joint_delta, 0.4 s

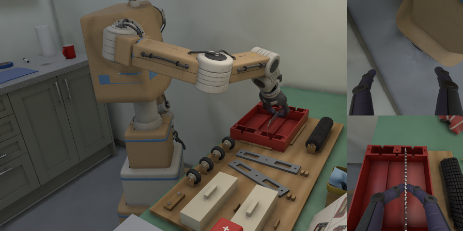R joints 77 27 -85 78 -51 -6 167, 525 -97 906, 31 49 -82, 84 -54 0, 0, tips 0 -7 145, 0 6 146. L joints -17 12 -16 40 -4 -14 61, 47 333 463, 9 0 -100, -76 -65 -6, 126, tips 0 75 146, 0 -74 147. Torso joints 528. Base. Camera 293 -1115 1409, -14 89 -43, 99 11 -9

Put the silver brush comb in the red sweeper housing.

R477497528489490488478500t500522487i500467478 L497501500506500497500500t500500500i500500500 B500500500
